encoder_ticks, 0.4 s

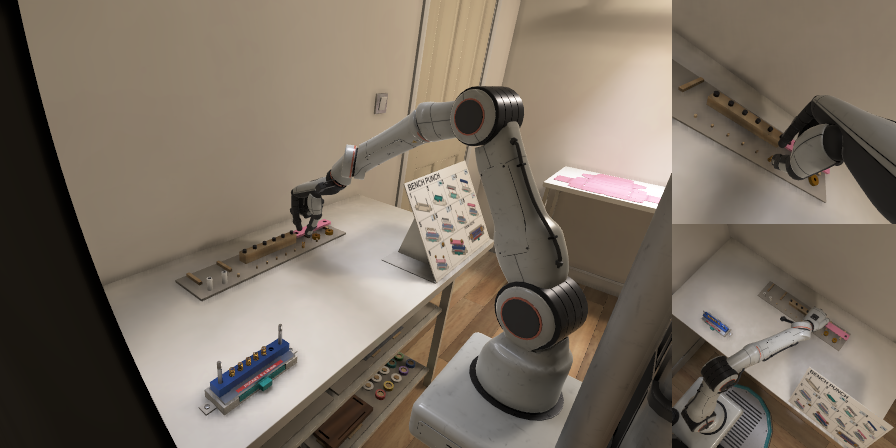R joints 15 26 96 27 23 -48, 760 -123 883, 10 0 -100, 100 0 10, 4, tips 22 48 177, 22 85 178, 9 62 105, -14 57 94, -30 55 85. Torso joints 423. Base. Camera -19 693 1406, 57 -71 -41, -76 -65 7
2219,2345,3137,2357,2305,1498,4,22,48,177,22,85,178,9,62,105,-14,57,94,-30,55,85,423,0,0,2048

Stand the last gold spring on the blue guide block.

2226,2364,3121,2378,2300,1474,4,22,48,177,22,86,178,9,62,105,-14,57,94,-30,55,84,423,0,0,2048
